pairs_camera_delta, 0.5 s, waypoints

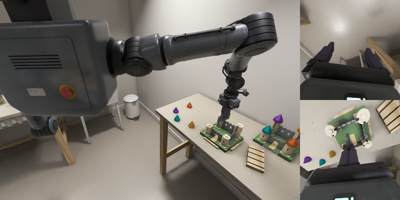R 422 87 799, 2 86 50, 35 46 -81, 5. L -597 116 1103, 3 86 51, -100 0 6, 94. Base. Camera 1515, -3 -86 -51

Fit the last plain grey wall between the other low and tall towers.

R: position x=-17 y=-9 z=+43 rotation rx=-0.4 ry=-9.6 rz=-5.7 grip=-5 | L: position x=+0 y=+0 z=+0 rotation rx=+0.0 ry=+0.1 rz=-0.1 | base forward=+0 left=+0 turn_left=+0.0
